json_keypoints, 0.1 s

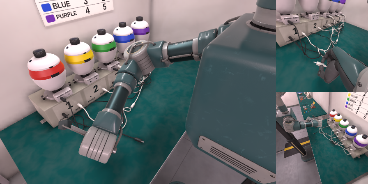R 409 138 45, 40 17 -90, 40 -92 0, 2, tips 17 33 107, 19 55 109, 7 45 62, -10 43 56, -22 41 51. Base. Camera 63 287 538, 51 -59 -62, -77 -64 -3
{"arm": {"points": [360.9, 117.9, 153.3, 404.7, 148.2, 45.2, 413.3, 128.4, 45.3], "thumb": [17.1, 33.5, 107.2], "index": [18.6, 55.1, 108.6], "middle": [6.8, 45.1, 62.4], "ring": [-9.8, 43.4, 55.7], "little": [-21.9, 41.5, 51.1]}, "base": [0.0, 0.0, 0.000]}

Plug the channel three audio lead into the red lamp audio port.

{"arm": {"points": [356.6, 153.4, 139.7, 404.1, 172.2, 30.6, 408.0, 152.6, 30.8], "thumb": [18.3, 40.5, 104.0], "index": [19.5, 48.6, 105.7], "middle": [6.8, 44.3, 63.1], "ring": [-9.9, 43.6, 55.5], "little": [-21.4, 40.7, 51.4]}, "base": [-0.1, 0.1, 0.000]}
